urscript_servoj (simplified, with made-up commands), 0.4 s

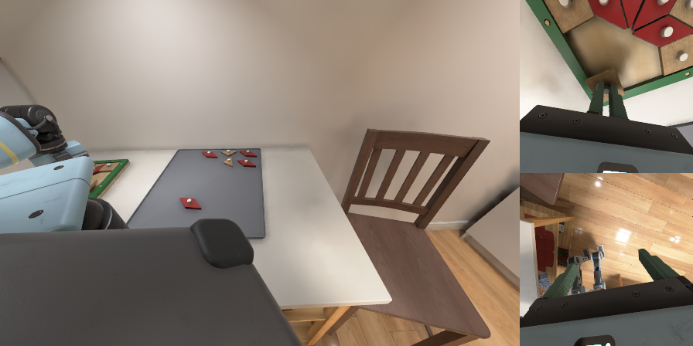R joints 151 58 -76 117 -58 114 -112, 386 -277 276, 0 0 -100, 0 -100 0, 110. L joints 125 143 -86 77 -92 94 -129, -68 768 58, 0 -1 -100, 89 46 0, 11. Torso joints 292. Base. Head 57 37. Camera 196 73 427, 43 67 -60, 84 -54 0
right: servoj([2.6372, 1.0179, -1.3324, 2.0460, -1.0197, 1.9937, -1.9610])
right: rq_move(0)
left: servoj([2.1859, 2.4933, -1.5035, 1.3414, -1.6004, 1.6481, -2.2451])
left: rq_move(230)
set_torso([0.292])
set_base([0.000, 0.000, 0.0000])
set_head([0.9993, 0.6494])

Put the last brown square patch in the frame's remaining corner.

left: servoj([2.1962, 2.4900, -1.5240, 1.3365, -1.6048, 1.6320, -2.2466])
left: rq_move(255)
set_base([0.000, 0.000, 0.0001])
